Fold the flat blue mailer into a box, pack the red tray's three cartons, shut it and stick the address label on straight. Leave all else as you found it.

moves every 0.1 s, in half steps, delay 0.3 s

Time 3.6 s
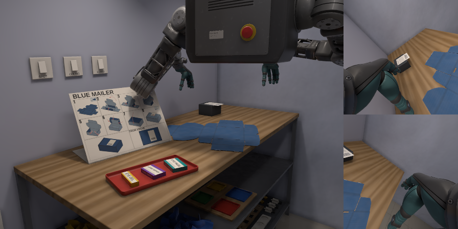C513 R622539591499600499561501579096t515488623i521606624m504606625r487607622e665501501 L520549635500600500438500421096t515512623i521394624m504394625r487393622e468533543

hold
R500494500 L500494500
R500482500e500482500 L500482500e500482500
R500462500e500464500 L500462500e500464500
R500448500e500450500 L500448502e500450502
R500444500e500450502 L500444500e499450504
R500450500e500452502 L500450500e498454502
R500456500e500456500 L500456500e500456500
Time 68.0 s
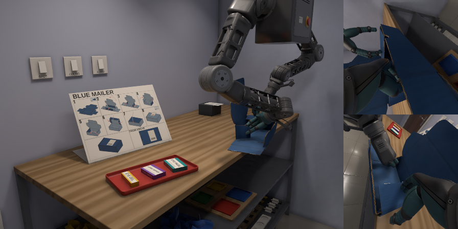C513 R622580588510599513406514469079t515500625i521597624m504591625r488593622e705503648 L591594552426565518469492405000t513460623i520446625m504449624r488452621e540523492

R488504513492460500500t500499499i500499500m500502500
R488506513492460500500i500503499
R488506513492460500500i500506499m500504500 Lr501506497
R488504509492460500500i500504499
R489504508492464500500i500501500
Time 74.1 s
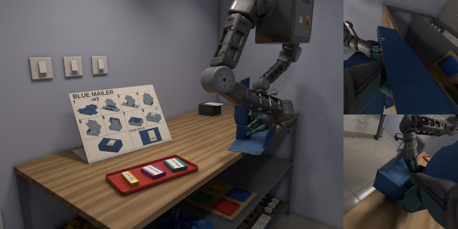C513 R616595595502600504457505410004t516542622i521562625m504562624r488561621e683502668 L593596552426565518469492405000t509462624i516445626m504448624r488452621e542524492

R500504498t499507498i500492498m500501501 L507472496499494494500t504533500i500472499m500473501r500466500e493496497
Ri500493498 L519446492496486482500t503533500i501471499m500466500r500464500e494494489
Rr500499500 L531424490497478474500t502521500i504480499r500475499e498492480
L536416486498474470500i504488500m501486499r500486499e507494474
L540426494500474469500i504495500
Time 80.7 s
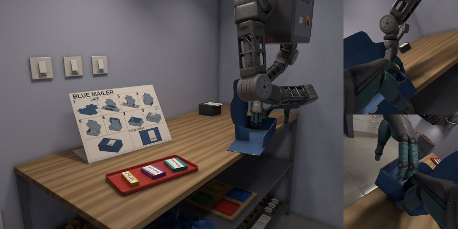C513 R615596593503599510467510406006t516538624i521559625m504559624r488559621e678506666 L633585577490596528566527429092t515506624i520398624m504401625r488400621e577533496

R503506495500504500500 L501500494
R507504494500508500500 L503494495i500525500
R511504494500512500500 L505482493i501519500r499496499
R513504493500514500500 L502460491498500498500t500493500i503503497m500507500r500505500
R513504493502514500500 L498460460504496501500t500487500i503496498m500513500r500512500
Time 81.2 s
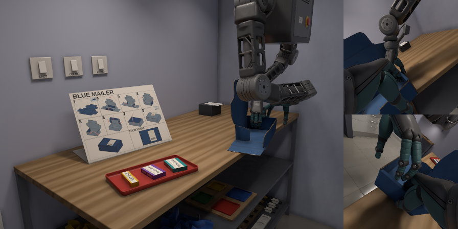C513 R615596593504600509465510407006t516539624i521559625m504559624r488559621e678506666 L633583577492597522566522428080t515506624i517422627m504401625r488402622e577533497

R513504495502514500500t501510496i499492497 L493468426509496506500t500488500i502494499m500513500r500512500e479488457
R511504494500512500500 L479478406512500508500t500489500i501494501m500512501r500512500e456484446
R509502496500512500500 L459486409512506508500t500488500m500511500r500512500e433478442
R506502499 L438494417511514504500t500498500i501500500m501500500e408468439
R504502499500504500500 L426496421509520504500t500494499i500504499m500500499e392456443
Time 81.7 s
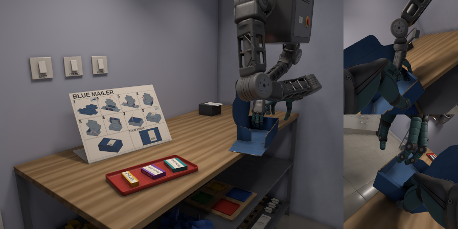C513 R618596591505599509455510412006t515539624i521559625m504560624r488559621e682506665 L632575567491596525567524430059t515494624i520426625m504414625r487413622e576531491

L419498423509522504500t500501500i500500499m500501500e386444444
R500502500 L417500425509522504500t500494500i500502500m500505500e389434446
L417500425509524502500t500497500i500497500
L417500425509524502500t500495500i500500501m500500499e412404432
L420500429507522503500t500499500i500498500m500501500e432396430
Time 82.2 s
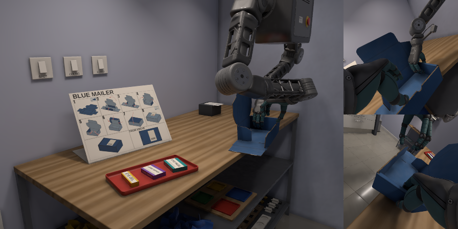C513 R619596591505599509451510414006t514539623i521559625m504560624r488560621e685505664 L615573547491594534556533424048t515486624i521426625m504420625r488423622e553522477

L429500435507520503500e454400436
Rt503510497i500493498m500498499r500499500 L452500457505514503500t500501500e471430459
L474500475504508501500i500499500
hold
hold
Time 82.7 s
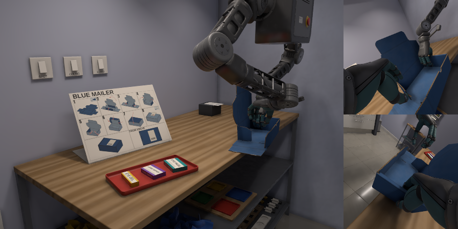C513 R619596591505599509451510414006t515539623i521559625m504560624r488560621e685505664 L596573530497591542540539417043t515482624i521424625m504423625r488423622e533499461

L500502500
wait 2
R500502500500506500500 L499500496
R500502500500512500500 L497500495500502500500
R500502500500516500500 L497502495
R500502500500516500500
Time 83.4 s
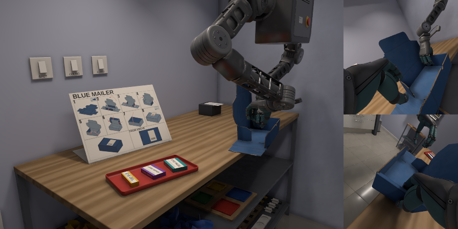C513 R619596591505599509451510414006t515539624i521559625m504560624r488559621e685505664 L594573528497590543538541417044t515482624i521424625m504424625r488423622e531494459

R500502502500514502500 L502500500
R500502502500514502500
R500502500500510500500i499495498r500497499
hold
hold
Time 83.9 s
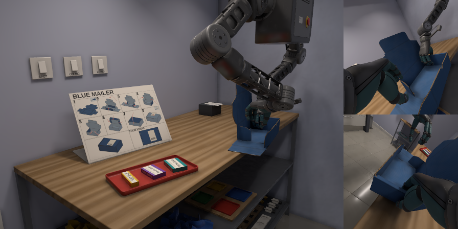C513 R619596591506599508441510420006t514538624i521558625m504560624r487561622e688505662 L594573527498590543538541417044t515482624i521424625m504424625r488423622e531494458

Rt504511497
hold
hold
Rt505521492i500490497m500496499r501496498 L534510517498492498500
Rt507532484i499483493m500492497r501494498 L568522533496484499500
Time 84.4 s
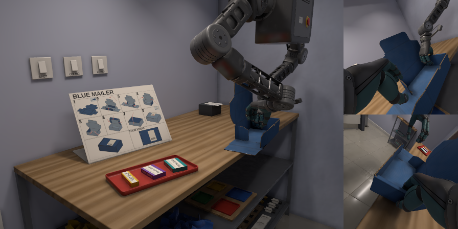C513 R619596591506599508438510422006t514538624i520558625m504560624r487560621e689505661 L594573527498590543538541417044t515482624i521424625m504424625r488423622e531494458

Rt507533483 L580534541495484497500
Rt507533483i499481492m500491496 L559542531496488499500
L528552519
L513558514
L498552511
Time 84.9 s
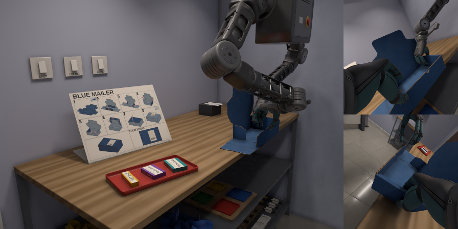C513 R619596591507599508438510422004t515539624i519558625m504559624r488559621e689506661 L606577533495591541545538419044t515482624i521424625m504424625r488423622e539506463

L492540510498504498500
L486522509498506498500e484502513
L481510508500508500500
L477500509500508500500
L477500507500508500500
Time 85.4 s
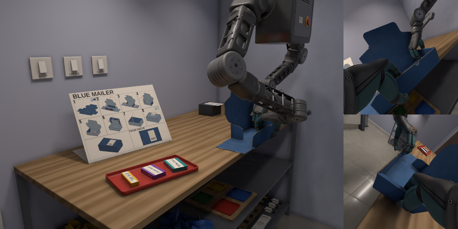C513 R619596591507599508438510422004t514539624i516557625m504558624r488558621e689505661 L608589536495592539545537419044t515482624i521424625m504424625r488423622e545514468

L475500509500508500500
L479500506500508500500
L489496494500506500500
Rt506526488i503484494m501495498r500497499 L498494480
Rt502509497i501495498m500498499r500499500 L494494473
